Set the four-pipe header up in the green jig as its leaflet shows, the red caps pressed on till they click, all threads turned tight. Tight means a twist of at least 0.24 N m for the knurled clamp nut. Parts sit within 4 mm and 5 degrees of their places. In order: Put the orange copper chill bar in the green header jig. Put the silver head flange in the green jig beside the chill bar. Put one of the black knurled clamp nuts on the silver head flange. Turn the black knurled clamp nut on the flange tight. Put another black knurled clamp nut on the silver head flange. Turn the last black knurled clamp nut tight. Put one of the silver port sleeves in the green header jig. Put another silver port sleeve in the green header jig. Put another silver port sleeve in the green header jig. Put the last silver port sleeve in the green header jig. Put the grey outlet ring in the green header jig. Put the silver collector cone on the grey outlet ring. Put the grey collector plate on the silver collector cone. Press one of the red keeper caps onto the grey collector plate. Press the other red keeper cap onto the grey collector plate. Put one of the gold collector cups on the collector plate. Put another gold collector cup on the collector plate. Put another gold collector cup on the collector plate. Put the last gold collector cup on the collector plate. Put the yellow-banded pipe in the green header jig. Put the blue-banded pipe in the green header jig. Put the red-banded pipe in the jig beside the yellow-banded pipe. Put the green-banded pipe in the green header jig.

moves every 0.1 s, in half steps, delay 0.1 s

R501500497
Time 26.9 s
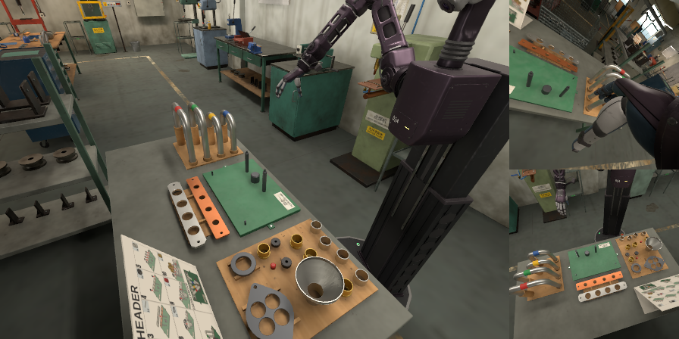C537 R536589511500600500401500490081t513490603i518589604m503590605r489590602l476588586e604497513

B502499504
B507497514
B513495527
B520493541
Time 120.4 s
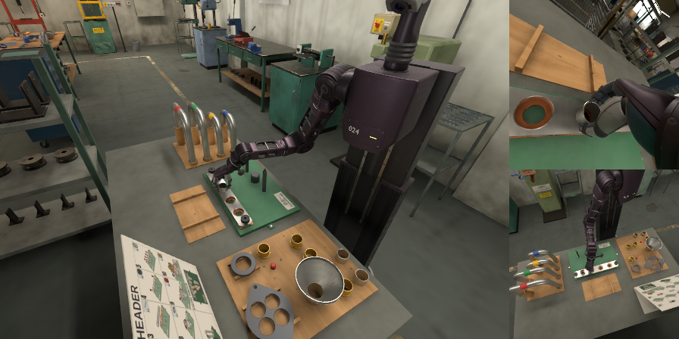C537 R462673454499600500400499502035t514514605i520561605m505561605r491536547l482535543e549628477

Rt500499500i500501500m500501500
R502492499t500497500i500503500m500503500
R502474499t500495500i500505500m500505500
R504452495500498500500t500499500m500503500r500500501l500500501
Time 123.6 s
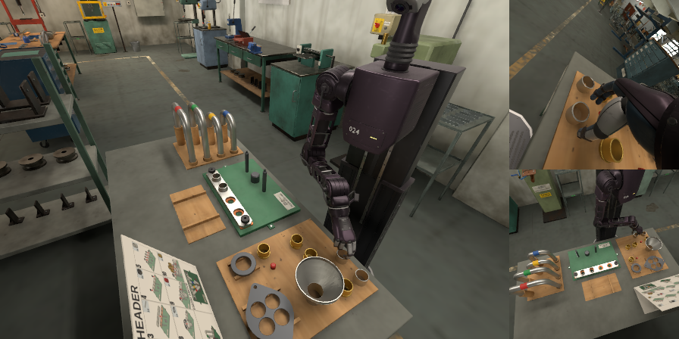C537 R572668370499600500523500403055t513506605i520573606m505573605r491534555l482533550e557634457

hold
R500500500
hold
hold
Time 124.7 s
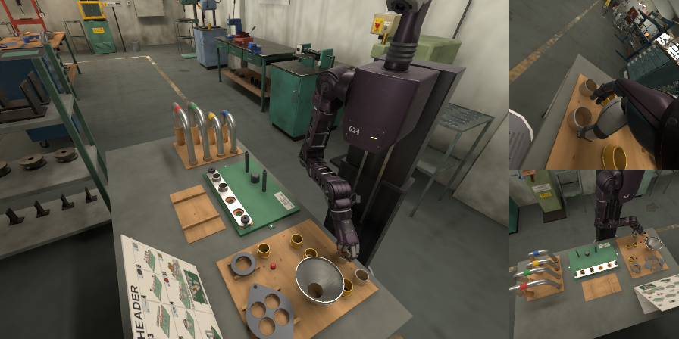C537 R572669369500600500524500403055t513506605i520573606m505573605r491534555l482533550e556634457

R500544500
R500532500t500503500i500496500m500495500
R500518500t500503500i500496500m500495500
R499510498t500503500i500496500m500495500
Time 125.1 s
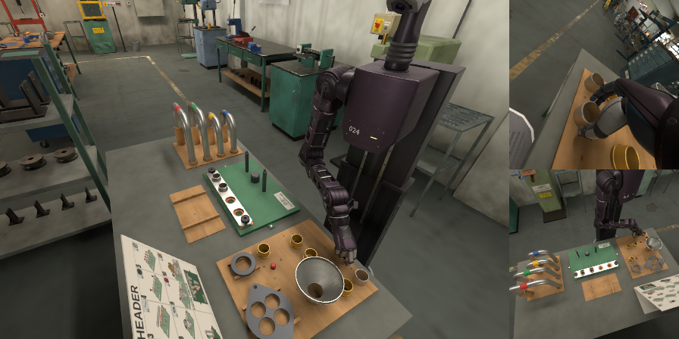C537 R572676370500600500524500403046t513509605i520568606m505567605r491534555l482533550e556634457

R501504497t500504500i500495500m500495500
Rt500504500i500495500m500499500
Rt500504500i500494500m500501500
Rt500505500i500494500
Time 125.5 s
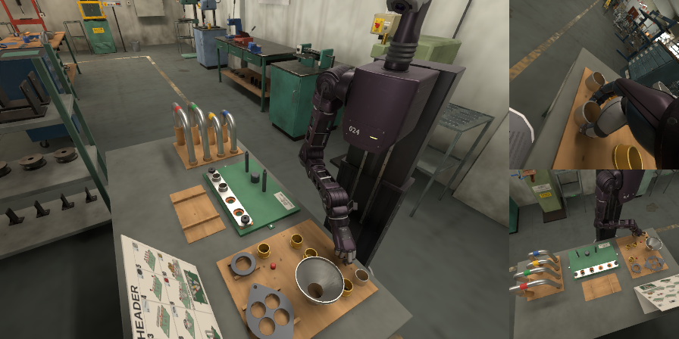C537 R572676369500600500524500403039t513512605i520563606m505564606r491534555l482533550e556634457

Rt500502499i500498499m500498499
Rt500507499i500497499m500495499r500500499l500500499
Rt501509499i499496499m500494499r500500497l501500498
Rt501510499i499495499
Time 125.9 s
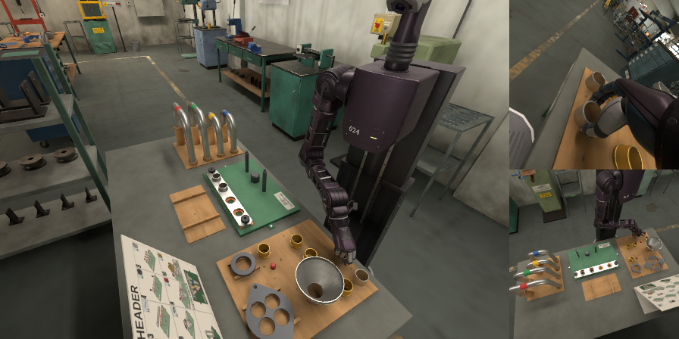C537 R572676369500600500524500403036t512513605i520562605m505562605r491534554l482533549e556634457

Rt501509499i499494499l501501498
R500498500r500500498l501500498
R500482500r500500498l500500498
R497466502500502500500
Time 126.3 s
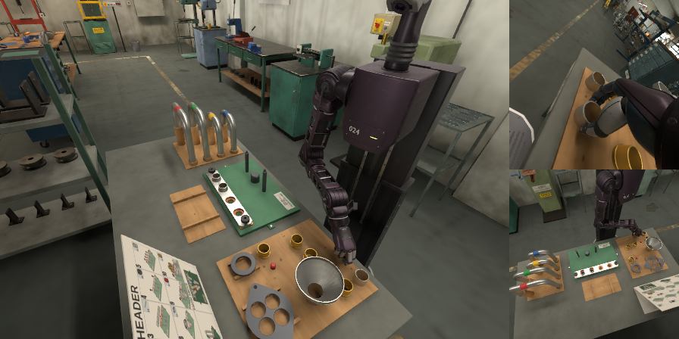C537 R572675370500600500524500403036t513514605i520562605m505562605r492534551l483533546e556634458

R477450512500508500500m500496499r500500498l500500498
R453444530499514503500
R428450548500518504500t501511498m500495499r500501498l500501498
R413466557500520504500t501512498i499493499m500494499r500501498
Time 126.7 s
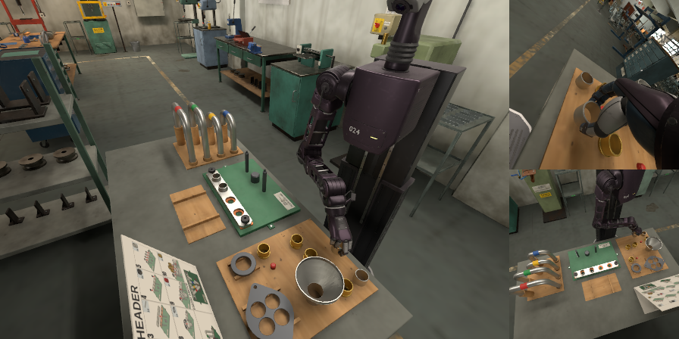C537 R564665375498600500516500401036t513514605i520562605m505562605r492534549l482533544e553633463

R405480563502522503500t501513498
R403488564502522503500m500494498r500501499l500501499
R401494565502522503500r500501499
R401498565500522504500
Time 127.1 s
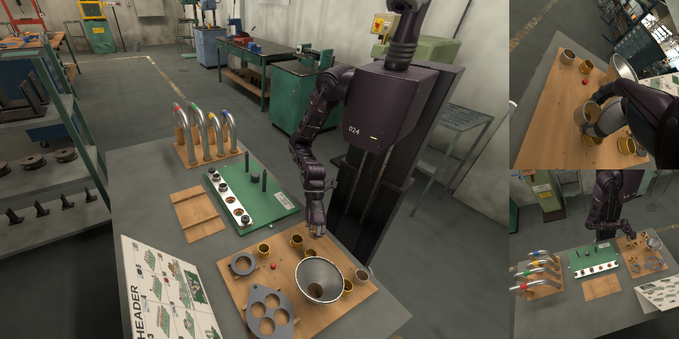C537 R545662388497600501502501400035t513514605i520561605m506562605r492535548l482535543e544627476

R401498565502522506500
R401500565502522506500
R401500565502522506500
R403502564500522504500
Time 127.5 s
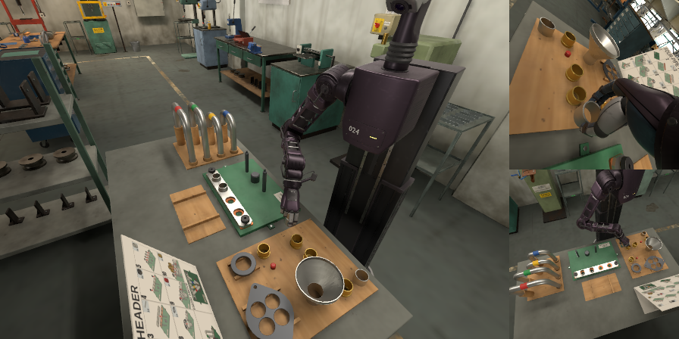C537 R525662401493600502487501401035t513514605i520561605m506562605r492535547l482535543e537619489

R401502565502522503500
R403502564502522503500
R401502565502522506500e480454539
R401504565502522506500
